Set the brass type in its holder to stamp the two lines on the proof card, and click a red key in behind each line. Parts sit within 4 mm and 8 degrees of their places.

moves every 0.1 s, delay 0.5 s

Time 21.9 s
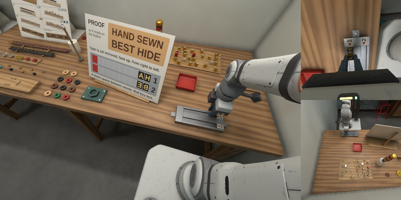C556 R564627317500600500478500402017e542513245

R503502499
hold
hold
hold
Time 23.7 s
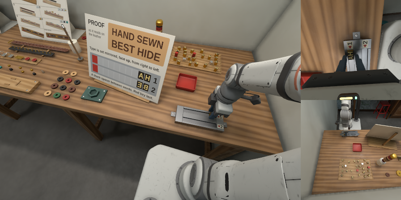C556 R566630317500600500478500402026e542513247

R525500570500515500500
R526500571501516500500
R526500571501516500500
R526499571501516500500
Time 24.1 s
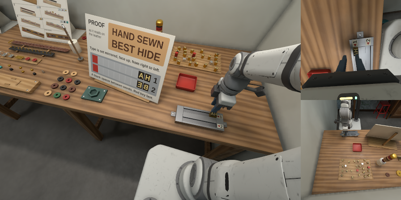C556 R568623324500600500472500404026e544513251

R526500571501516500500
R525503570501516500500
R522506560501514499500
R517509545501510499500
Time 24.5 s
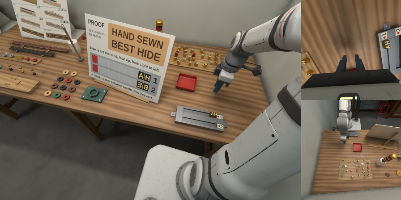C556 R578623351500600499453499412026e552516276

R510509527501506500500
R505506512501503500500
R502503504
hold
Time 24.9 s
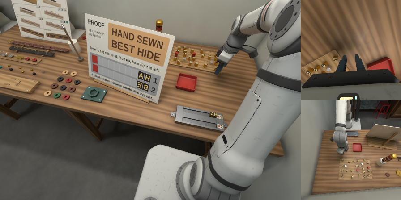C556 R588624379499600499435499424026e560526300

hold
R499502499
R499505499
R499510499
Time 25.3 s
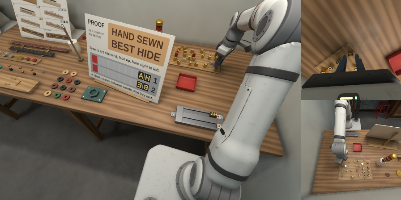C556 R593627392499600500427499432026e564534311

R500514500
R500513500
R500508500
R500503500
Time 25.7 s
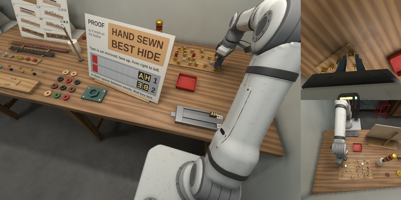C556 R593628393500600500427500432026e564534311

hold
hold
hold
R500500500500500500484
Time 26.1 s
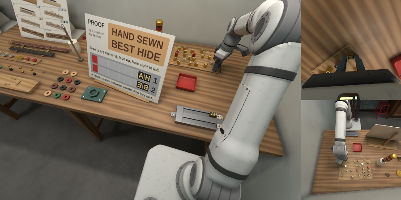C556 R593633393500600500427500432026e565535312

hold
hold
hold
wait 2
R500495499500500500493
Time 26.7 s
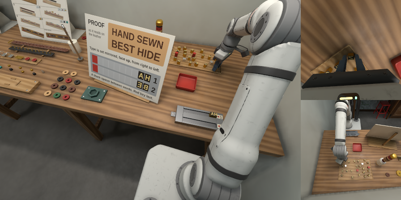C556 R593633393500600500427500432026e565535313

R500488499
R500478499
R500469499
R497469493500499500500
R492479483499496500500
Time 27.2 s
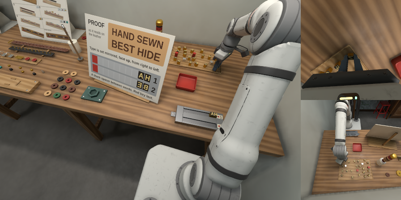C556 R593634393500600500427500432017e565535313

R486492468499492500500
R479498453500489500500
R475499441500487500500
R472499436500486500500
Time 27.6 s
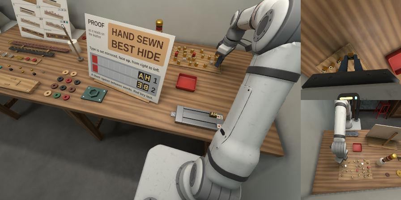C556 R593624392500600500427500432017e564533310

R472500436499485500500
R472500435499485500500
R472499435499485500500
R472499435499486501500
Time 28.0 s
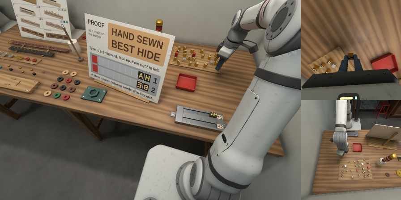C556 R586621378500600500436500423017e560525299

R472500437499486501500
R473500439499486500500
R478501448500488500500
R484503461500491500500
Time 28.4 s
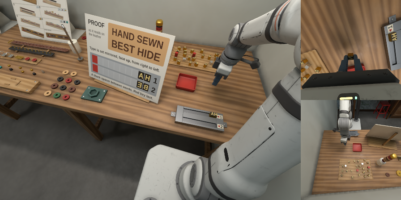C556 R575621351501600500453501412017e552516277

R490508477499495501500
R495513491
R499514498499499500500
R500511500
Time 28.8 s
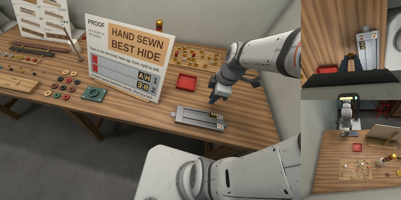C556 R564621326501600500471500404017e544513252

R500505500
hold
hold
R500500500
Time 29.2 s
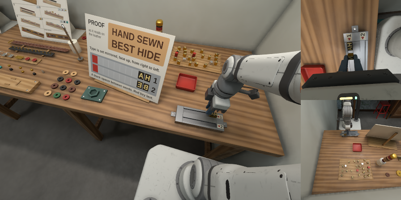C556 R560624318500600500477500403017e542513242

hold
R501502500
R501504500
R501506500
R501506500
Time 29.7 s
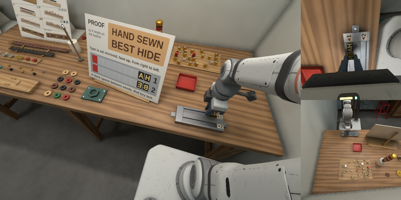C556 R560627318500600500478500402017e542513245

R501506500
R501506499
R502505499
R503503499
R503501500
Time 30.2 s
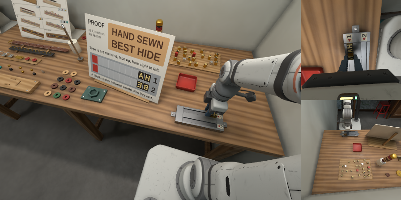C556 R561628318500600500478500402017e543513246

hold
R501500500
hold
hold
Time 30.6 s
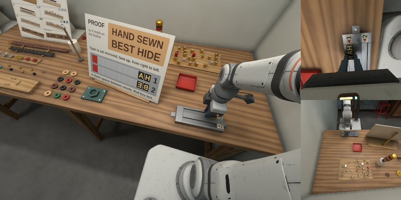C556 R561631317500600500478500402017e543513248

R501500500500501500510
R501500500500501500509
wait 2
R500497500
R500493500
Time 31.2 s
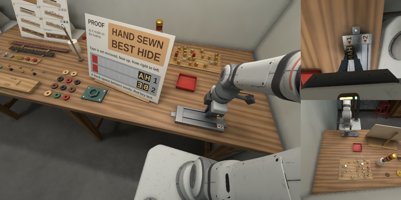C556 R562631317500600500478500402017e543513248

R500487501
R501482504
R503483514500503500500
R506489529500506500500
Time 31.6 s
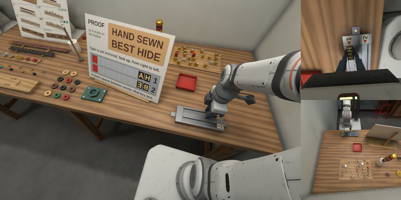C556 R562631317500600500477500403026e543513248

R509495546500510500500
R512498559500512500500
R514500566500514500500
R515501569500515500500
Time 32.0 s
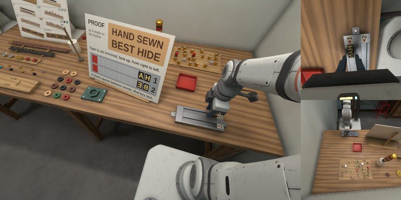C556 R562626318500600500477500403026e542513245

R514500569501515500500
R514499569501515500500
R514499568501515500500
R515500569501515500500
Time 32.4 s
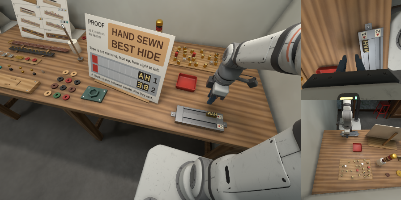C556 R566623335500600500465500406026e546513260

R514501567501514500500
R514502565501513500500
R511505554501511499500
R508509539501509499500
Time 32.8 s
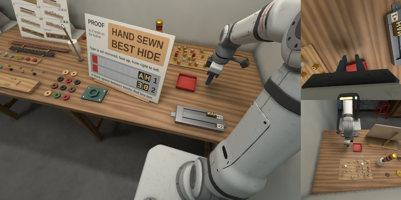C556 R571623362500600499447499416026e552518284

R505509522501505500500
R503507510
R501504503
hold
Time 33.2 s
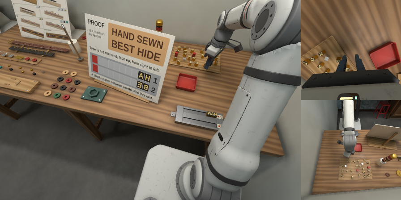C556 R577624390499600499431499428026e557529306

hold
hold
R500502499
R501505499
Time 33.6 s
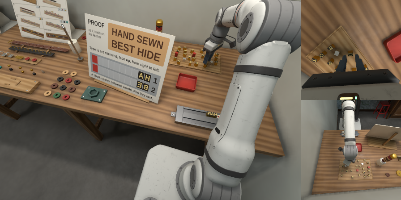C556 R579627401500600500425500434026e559536316

R501510500
R500514500
R500513500
R500508500
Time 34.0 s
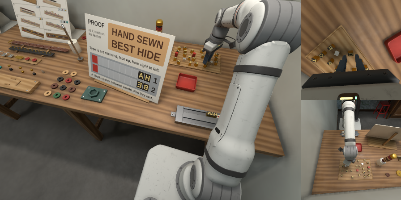C556 R579628401500600500425500434026e559536316

hold
hold
hold
R500500500500500500484
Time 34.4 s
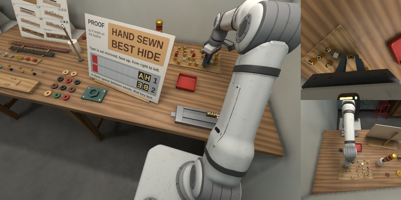C556 R580632401500600500425500434026e559537317

hold
hold
hold
hold
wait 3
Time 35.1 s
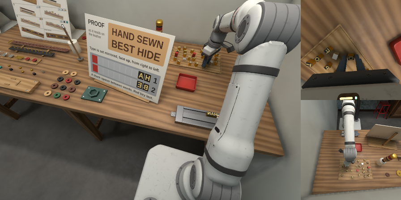C556 R580634401500600500425500434026e559538317

R500495499
R500488499500500500493
R500477499
R500468499
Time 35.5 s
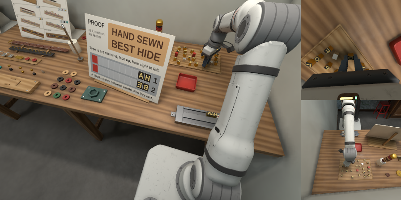C556 R580634401500600500425500434017e559538318

R498470493500499500500
R494481481500496500500
R490492464499492500500
R486497448499489500500
R483499436500486500500
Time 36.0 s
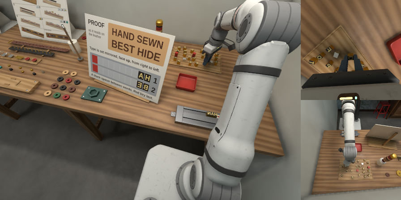C556 R580629401500600500425500434017e559536316

R481499430500485500500
R480499428499485500500
R480500429499485500500
R480500429499484500500
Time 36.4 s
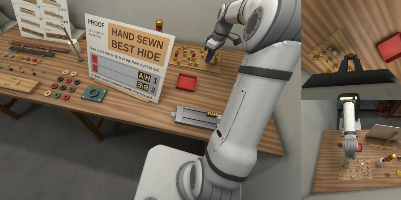C556 R578621393500600500429500430017e557530308

R481500428499484500500
R481499430499485500500
R482500432499486500500
R484501443499488500500
